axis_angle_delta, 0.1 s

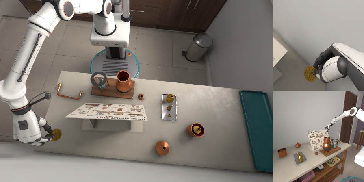R 864 -202 186, 9 2 -100, 98 19 9, 2, tips 22 56 176, 33 80 178, 9 77 178, -14 60 80, -31 59 73. Base. Camera 890 232 940, -36 3 -93, -3 100 5

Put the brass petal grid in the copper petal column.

position: -0.2 3.2 4.4; rotation: 0.02 0.10 0.99 2.8; gripper: 0.0; thumb: 0.1 1.2 -0.4; index: -0.1 -0.6 -0.2; middle: 0.0 -0.5 -0.2; ring: 0.0 0.0 -0.1; little: 0.0 0.1 -0.1
base: 0.0 0.0 0.0
